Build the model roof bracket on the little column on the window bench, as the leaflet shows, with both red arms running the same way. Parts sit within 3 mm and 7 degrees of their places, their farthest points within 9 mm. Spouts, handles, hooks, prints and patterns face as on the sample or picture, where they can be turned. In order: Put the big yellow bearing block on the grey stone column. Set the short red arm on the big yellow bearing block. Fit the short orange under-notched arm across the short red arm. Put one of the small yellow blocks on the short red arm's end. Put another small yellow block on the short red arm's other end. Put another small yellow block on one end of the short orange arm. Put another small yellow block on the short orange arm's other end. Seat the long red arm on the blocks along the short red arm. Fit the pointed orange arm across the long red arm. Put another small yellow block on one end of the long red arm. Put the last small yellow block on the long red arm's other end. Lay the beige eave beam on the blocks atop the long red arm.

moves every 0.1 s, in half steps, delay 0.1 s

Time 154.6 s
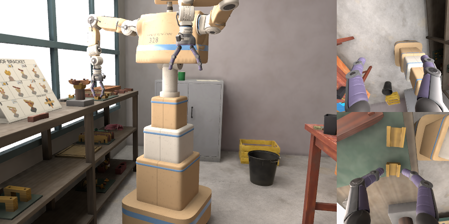C510 R377556739500600500589500454042t500471646i500529647e373432754 L519504575500600500410500544126t500575646i500426647e568425591

hold
hold
hold
Rt500511500i500488500
Rt500509498i500487497
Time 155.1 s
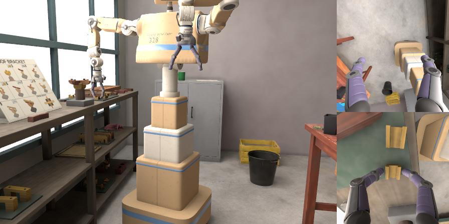C510 R378558739500600500589500454042t500471646i500529647e373434754 L519504575500600500410500544126t500575646i500426647e568425591

Rt500504500i500496500
Rt500508497i500488496
Rt500521492i500471488
Rt500532484i500457475
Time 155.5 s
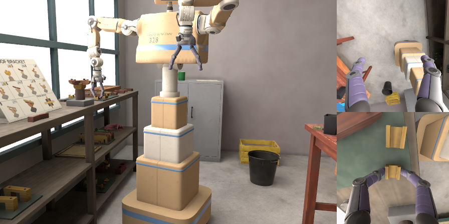C510 R377558739500600500589500454030t500477646i500523647e373434754 L519504575500600500410500544126t500575646i500426647e568425591

R503484499t500532484i500455473
R502460501
R502428501500498500500
R503398502500496500500
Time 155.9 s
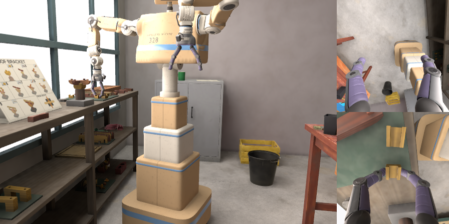C510 R377553739500600500589500454027t500479645i500522646e374426754 L519504575500600500410500544126t500575646i500426647e568425591

R504376498500494500500i500455473
R501368491498492499500
R495384468498490499500
R485408431499490497500e535428454
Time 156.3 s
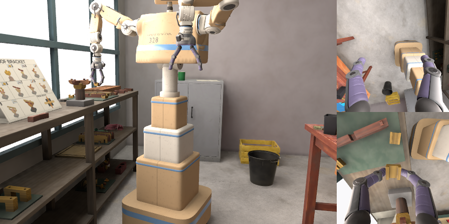C510 R377531738499600500590500457027t500479645i500522646e382407752 L519504575500600500410500544126t500575646i500426647e568425591

R477438399501488498500e504464438
R474466378501488498500e481492430
R475484374498490499500e467514433
R472488370498492499500e461528439
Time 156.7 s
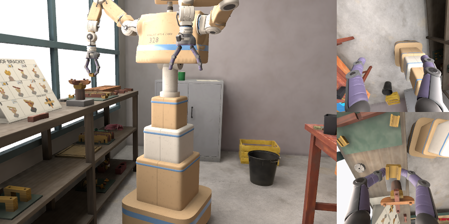C510 R373517719500600501594500465027t500479645i500522646e385397741 L519504575500600500410500544126t500575646i500426647e568425591

R472486370497492501500e468526429
R474486371497490501500e476524420
R475488374497490501500e480528418
R475490374497490501500e480536420
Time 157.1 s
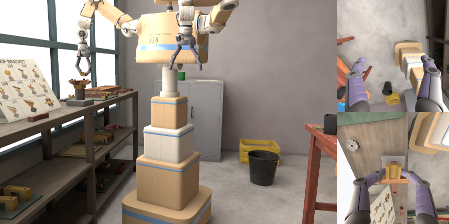C510 R367516693501600501596500471027t500479645i500522646e379402726 L519504575500600500410500544126t500575646i500426647e568425591

R479496396497492501500e483538431
R488506427497494501500e489532447
R494510458
R499504483
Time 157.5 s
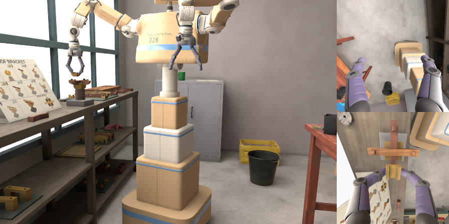C510 R362516670501600501597499476027t500479645i500522646e375409710 L519504575500600500410500544126t500575646i500426647e569425591

hold
R502496501
hold
R501500503498500499500
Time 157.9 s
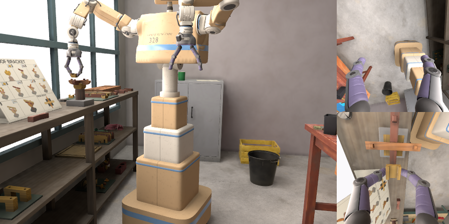C510 R361517668501600500597499476027t500479645i500522646e375410710 L519504575500600500410500544126t500575646i500426647e569425591

R501506503
R501508503499500497500
R502506501
R503504502
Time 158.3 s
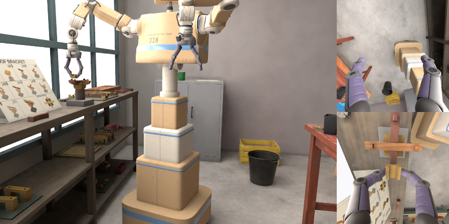C510 R361518668502600499597498476027t500479645i500522646e375411710 L519504575500600500410500544126t500575646i500426647e568425591

R503504502
R503502502
R502500501
R502500501
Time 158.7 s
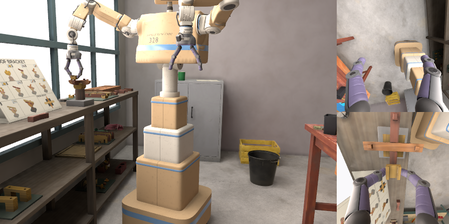C510 R361520668502600499597498476027t500479645i500522646e374412709 L519504575500600500410500544126t500575646i500426647e568425591

hold
hold
R503498502
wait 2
Rt500516494i500474490
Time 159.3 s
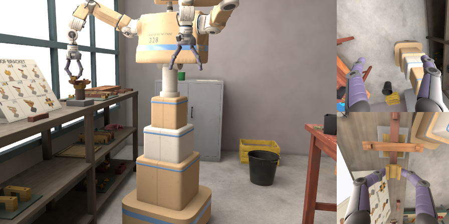C510 R361520668502600499597498476027t500479645i500522646e374412709 L519504575500600500410500544126t500575646i500426647e568425591

Rt500500501i500499500
Rt500498500i500502500
Rt500496500i500504500
Rt500495500i500505500
Rt500494500i500505500
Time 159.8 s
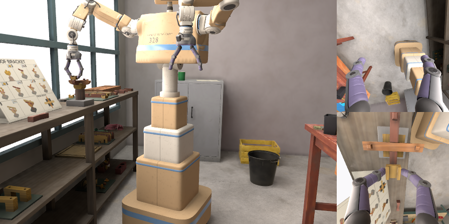C510 R361520668502600499597498476034t500475646i500526647e374412709 L519504575500600500410500544126t500575646i500426647e568425591

Rt500497500i500503500
Ri500501500
R502490501
R502480501
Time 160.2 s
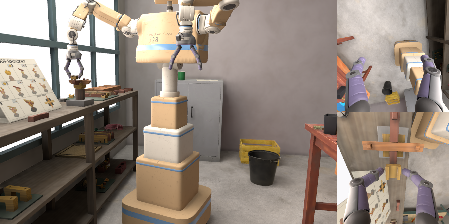C510 R361520668502600499597498476042t500471646i500529647e374412709 L519504575500600500410500544126t500575646i500426647e568425591

R502470501
R503466502
R503472502
hold
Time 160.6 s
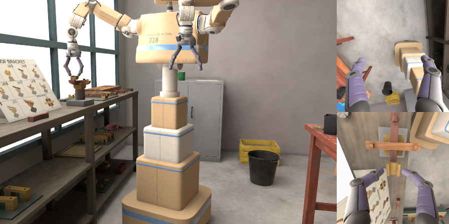C510 R361516668502600499597498476042t500471646i500529647e375409711 L519504575500600500410500544126t500575646i500426647e568425591

R502494501
hold
hold
R506484516500502500500
